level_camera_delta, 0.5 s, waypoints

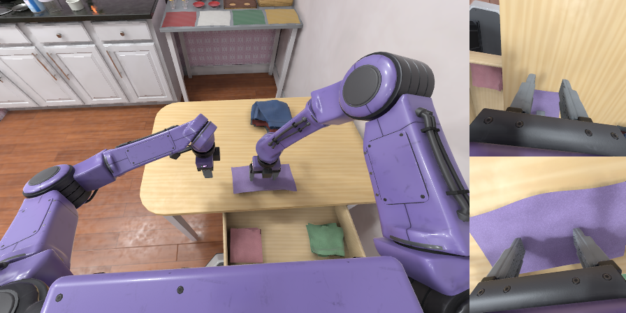R 113 701 344, 1 100 -1, 100 -1 4, 81. L -93 605 327, 0 100 1, -5 -1 100, 41. Base. Head -3 58. Camera 1523, 0 85 53, 100 0 0

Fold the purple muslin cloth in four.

R500511500501500501500 L501500500 B500500500 E502498
